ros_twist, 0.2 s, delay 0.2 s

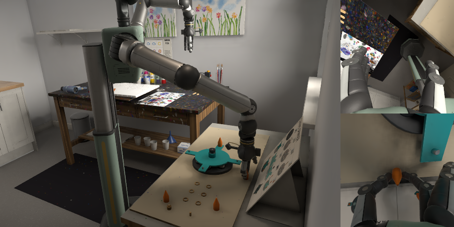R 591 -440 836, 2 1 -100, 49 87 2, 20, tips 0 -20 145, 23 100 132, 0 17 147, -23 98 133. L 426 387 1311, 0 0 -100, 0 -100 0, 126, tips 0 76 145, 23 -74 147, 0 -74 147, -23 -74 147. Base. Camera 267 -1434 1491, 0 94 -33, 100 -2 -5

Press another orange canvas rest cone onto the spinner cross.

right_twist: {linear: {x: -0.042, y: 0.034, z: 0.127}, angular: {x: 0.00, y: 0.00, z: 0.02}}
right_gripper: {position: 0.002}
right_thumb: {thumb_x: 0.000, thumb_y: -0.003, thumb_z: 0.005}
right_index: {index_x: 0.000, index_y: -0.018, index_z: 0.014}
right_middle: {middle_x: 0.000, middle_y: 0.008, middle_z: 0.010}
right_ring: {ring_x: 0.000, ring_y: -0.018, ring_z: 0.014}
left_twist: {linear: {x: 0.000, y: 0.000, z: 0.000}, angular: {x: 0.00, y: 0.00, z: 0.00}}
left_gripper: {position: 0.126}
left_thumb: {thumb_x: 0.000, thumb_y: 0.000, thumb_z: 0.000}
left_index: {index_x: 0.000, index_y: 0.000, index_z: 0.000}
left_middle: {middle_x: 0.000, middle_y: 0.000, middle_z: 0.000}
left_ring: {ring_x: 0.000, ring_y: 0.000, ring_z: 0.000}
cmd_vel: {linear: {x: 0.000, y: 0.000}, angular: {z: 0.00}}
